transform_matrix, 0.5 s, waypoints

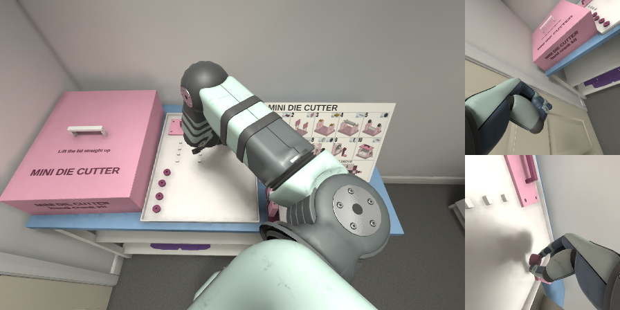R 482 -410 56, -28 -33 -90, 73 -68 2, 7, tips 13 25 104, 13 51 105, 5 37 53, -8 35 48. L 387 414 248, -1 -1 -100, -94 35 0, 0, tips 18 -36 68, 15 -37 104, 5 -36 63, -9 -34 56. Base. Head -45 56. Camera 105 -49 740, 39 -40 -83, -71 -71 0
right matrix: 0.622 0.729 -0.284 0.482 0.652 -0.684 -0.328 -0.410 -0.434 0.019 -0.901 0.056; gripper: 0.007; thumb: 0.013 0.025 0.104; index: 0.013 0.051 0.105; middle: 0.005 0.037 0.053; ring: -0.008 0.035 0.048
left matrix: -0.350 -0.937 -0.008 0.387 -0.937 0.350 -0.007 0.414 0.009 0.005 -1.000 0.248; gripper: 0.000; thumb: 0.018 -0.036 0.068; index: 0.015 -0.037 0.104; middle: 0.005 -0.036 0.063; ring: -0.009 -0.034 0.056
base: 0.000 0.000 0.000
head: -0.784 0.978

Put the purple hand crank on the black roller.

right matrix: 0.554 0.832 -0.006 0.477 0.824 -0.549 -0.139 -0.378 -0.119 0.072 -0.990 0.086; gripper: 0.000; thumb: 0.015 0.038 0.101; index: 0.015 0.038 0.101; middle: 0.005 0.038 0.053; ring: -0.009 0.036 0.046
left matrix: -0.350 -0.937 -0.007 0.387 -0.937 0.350 -0.007 0.414 0.009 0.005 -1.000 0.249; thumb: 0.018 -0.037 0.068; index: 0.015 -0.039 0.104
